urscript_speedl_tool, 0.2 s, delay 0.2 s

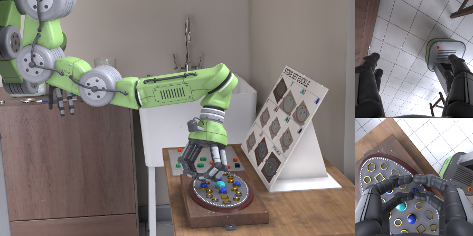R 35 478 1351, -23 91 -35, -83 0 55, 0, tips 18 -9 131, 18 6 131, -18 7 131, -18 -7 131. L -458 455 2162, 0 100 0, 48 0 -88, 126, tips 18 74 147, 18 -74 147, -18 -74 147, -18 74 147. Base. Camera 541, -1 23 97, 100 4 0

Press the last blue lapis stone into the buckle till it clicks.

speedl(in_tool([-0.002, 0.002, 0.003, 0.00, 0.00, 0.00]), a=5) # right
rq_move(255) # right
set_thumb([0.000, 0.002, -0.007]) # right
set_index([0.000, -0.023, -0.003]) # right
set_middle([0.000, -0.020, -0.008]) # right
set_ring([0.000, 0.022, -0.008]) # right
speedl(in_tool([0.000, 0.000, 0.000, 0.00, 0.00, 0.00]), a=5) # left
rq_move(0) # left
set_thumb([0.000, 0.000, 0.000]) # left
set_index([0.000, 0.000, 0.000]) # left
set_middle([0.000, 0.000, 0.000]) # left
set_ring([0.000, 0.000, 0.000]) # left
set_base([0.000, 0.000, 0.00])
